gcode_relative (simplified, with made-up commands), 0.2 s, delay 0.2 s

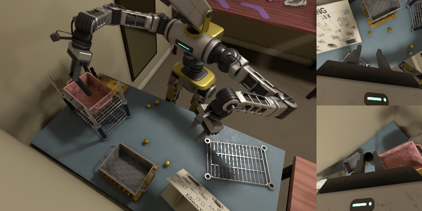R 635 -136 478, 61 3 -79, -11 -99 -13, 24. L 418 334 329, 38 -17 -91, -42 -91 -1, 44. Base. Camera 733 463 986, -38 -42 -82, -71 70 -2

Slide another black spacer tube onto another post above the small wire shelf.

T1 G91 G1 X7.2 Y9.8 Z-9.5 A-1.9 B-1.8 C1.1 S19.8
